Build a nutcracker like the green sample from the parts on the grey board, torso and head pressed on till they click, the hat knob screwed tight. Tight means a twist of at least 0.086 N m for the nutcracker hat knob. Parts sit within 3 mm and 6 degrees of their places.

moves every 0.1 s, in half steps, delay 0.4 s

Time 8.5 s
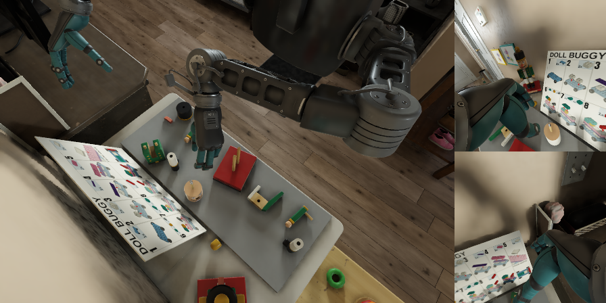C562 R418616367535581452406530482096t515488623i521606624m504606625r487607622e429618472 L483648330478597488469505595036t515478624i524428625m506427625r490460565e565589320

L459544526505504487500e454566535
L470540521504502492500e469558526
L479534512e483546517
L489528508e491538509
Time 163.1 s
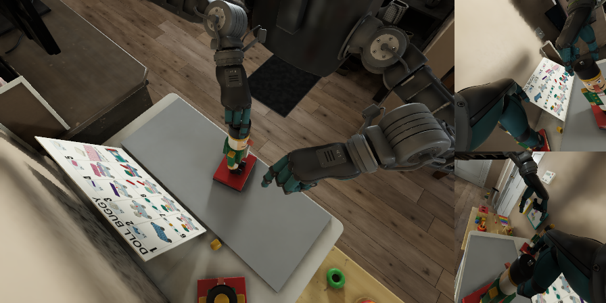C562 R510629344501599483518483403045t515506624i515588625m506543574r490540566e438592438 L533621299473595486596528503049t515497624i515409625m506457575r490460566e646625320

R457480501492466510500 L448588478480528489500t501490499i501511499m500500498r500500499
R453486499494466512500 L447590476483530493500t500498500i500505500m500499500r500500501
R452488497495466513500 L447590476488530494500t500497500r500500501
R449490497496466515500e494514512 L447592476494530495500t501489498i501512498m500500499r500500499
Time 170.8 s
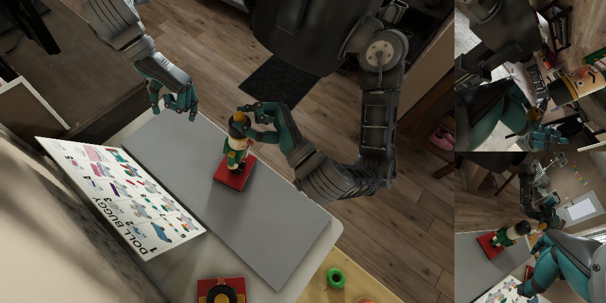C562 R473619342491593465598502480045t515506624i515588625m506543574r490540566e435603441 L511615338403500526474516405011t515473624i515438625m506455563r490458556e611670331

L502518506497500517500
L501518504498500514500
L500516503499500508500
L500508503498500504500
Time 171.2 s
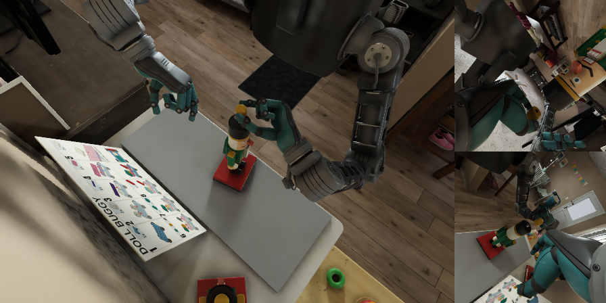C562 R473619342491593465598502480045t515506624i515588625m506543574r490540566e435603441 L512616342406480528471505404011t515473624i515438625m506455563r490458556e609678339

L500502500
L500500500500500500500
hold
hold
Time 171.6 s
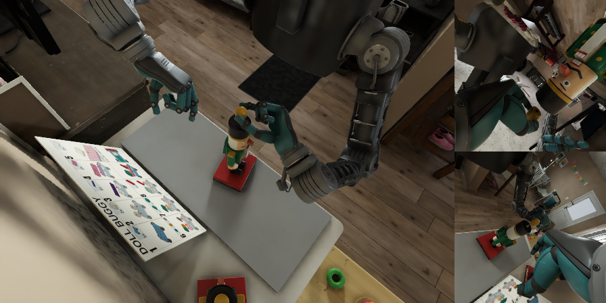C562 R473619342491593465598502480045t515506624i515588625m506543574r490540566e435603441 L512620343408472528471501404011t515473624i515438625m506455563r490458556e608682345

L500502500
L500506500500500503500
L498510501500498503500e506502505
L498510501500498503500
L501508502
L500508500
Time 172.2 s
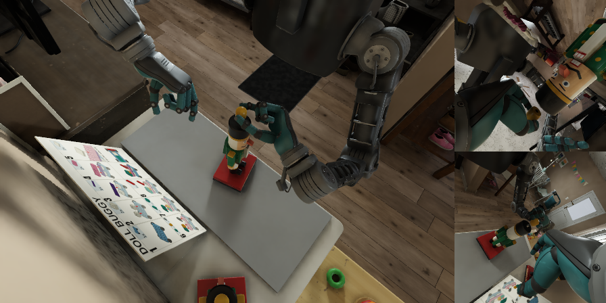C562 R473619342491593465598502480045t515506624i515588625m506543574r490540566e435603441 L512620343408472528471501404011t515473624i515438625m506455563r490458556e608682345

L500508500
L500510500
L500510500
L500508500
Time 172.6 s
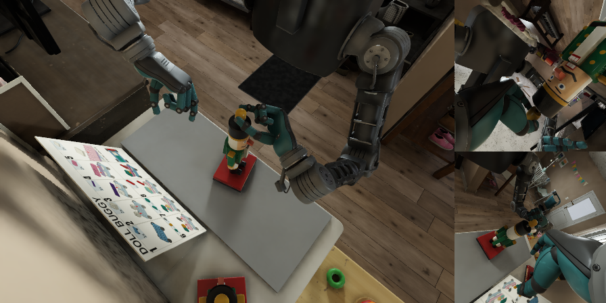C562 R473619342491593465598502480045t515506624i515588625m506543574r490540566e435603441 L512622343408470527472500404011t515473624i515438625m506455563r490458556e609682346

L500506500
L500504500
L500504500
L500504500
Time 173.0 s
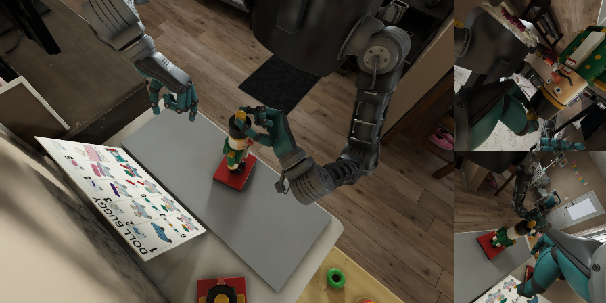C562 R473619342491593465598502480045t515506624i515588625m506543574r490540566e435603441 L512624343408470527472500404011t515473624i515438625m506455563r490458556e610683347

hold
L500500500
hold
hold
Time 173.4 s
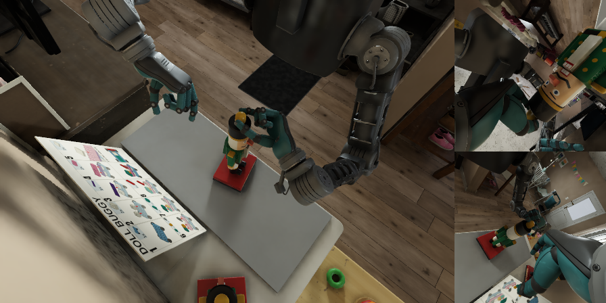C562 R473619342491593465598502480045t515506624i515588625m506543574r490540566e435603441 L512625343408470527472500404011t516472624i515437625m506455563r490458556e610683348

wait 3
Lt501490498i501509498m500500499r500499499
Lt501496499i501504499r500499500
Lt500501500i500499500m500500501r500501500
Lt500503500i500497500m500500501r500501501
Lt500505500i500496500
Lt500510500i500489500m500500502r500501504
Lt500506500i500491500m500499504r500501505
Lt500502500m500502508r500501506
Lm500501508r500501505
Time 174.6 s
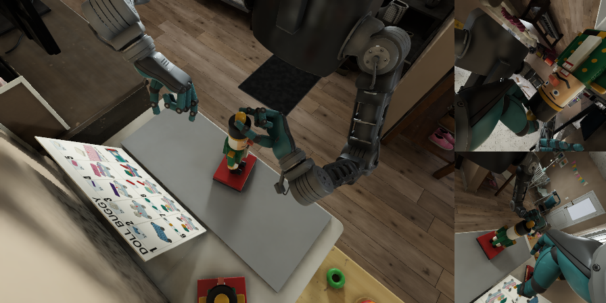C562 R473619342491593465598502480045t515506624i515588625m506543574r490540566e435603441 L512625343408470527472500404014t515474624i515435626m506455564r490458556e610683348

Lr500501504
hold
Lm500500501
Lr500500501
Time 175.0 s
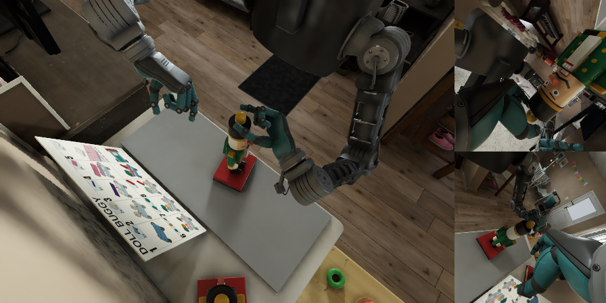C562 R473619342491593465598502480045t515506624i515588625m506543574r490540566e435603441 L512625343408471527472500404026t515481624i515425626m506456568r490459562e610683348

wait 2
Rm500500501
Rt500497500i502504500m500501508
Rt500491500i505511500m499508528
Rt500485499i506514499m499535545
Rt500486499i506512499m500557540
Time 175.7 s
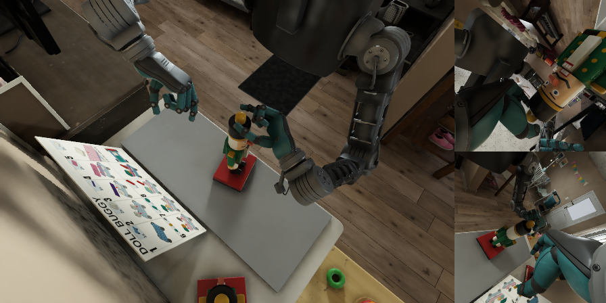C562 R473619342491593465598502480045t515506624i515588625m506543574r490540566e435603441 L512625343408470527472500404025t515480624i515425626m506456574r490460566e610683348

Ri502507499m501547520
Ri503503500m501527503
Rm501512500
Rt500499500m500507500
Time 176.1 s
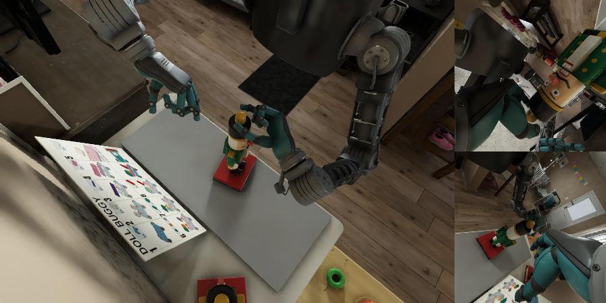C562 R473619342491593465598502480074t515494624i520601625m505563615r490540566e435603441 L512625343408470527472500404025t515480624i515425626m506456574r490460566e610683348

hold
hold
R504492499506494501500t500512502i500491501m500491500 L510496498498498494500
R514482500511488502500t500513502i500488501m500488500 L521490495495498486500
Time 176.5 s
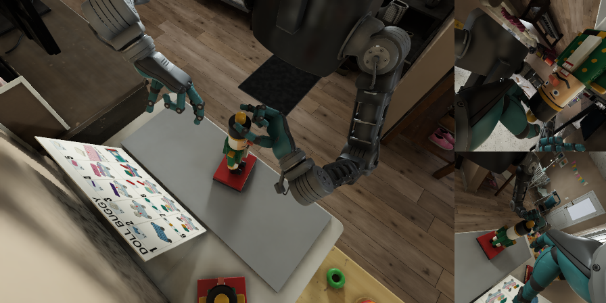C562 R473619342491593465598502480096t515489623i524604625m506604625r490540566e435603441 L512625343408470527472500404025t515480624i515425626m506456574r490460566e610683348

R536474499514484502500t500514501m500488500 L533486492494496477500
R558472499514480502500m500488500 L540482491493496473500
R579476501516478501500i500494499m500488500 L549480490491496470500
R593482501514478500500i500491499m500488500 L554478489490496468500
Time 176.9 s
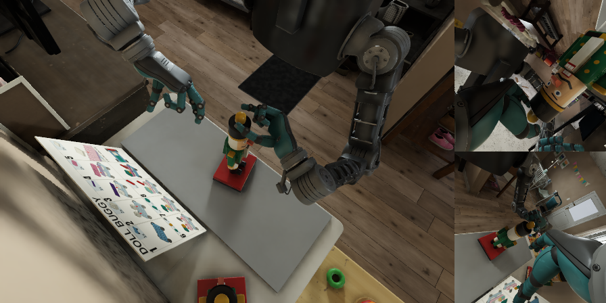C562 R474618342492594468598503483091t515493624i524598627m506601625r490540566e435603440 L513624343407473527472500404025t515480624i515425626m506456574r490460566e611683347

R599488502517478500500t500501498i500491499m500488500e543478443 L556476490492494467500
R596496501519478499500t500508499i500489500m500489500e545480446 L558474492490494465500
R579504501520480498500t500511500i500489500m500495500 L558474492490494465500
R560512499520482498500t500511500i500495500m500497500 L558474492490494465500e553436468
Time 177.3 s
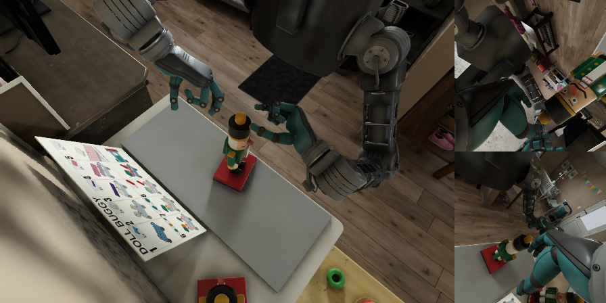C562 R487612343495597477600505498066t515505626i524588626m506585625r490540566e441598430 L522621341403494525475499403025t515480624i515425626m506456574r490460566e620677341

R540514499519486499500t500506500i500499500 L556474493492492467500e551434472
R526514499513488498500t501509499i499494499m500493498r500500499 L556474493490492468500
R514514500509490499500t500503500i500497500m500499500r501500500 L554476494489492466500
R507514500506492498500t500502500i500499500m500499500r501500500 L553476495489492466500
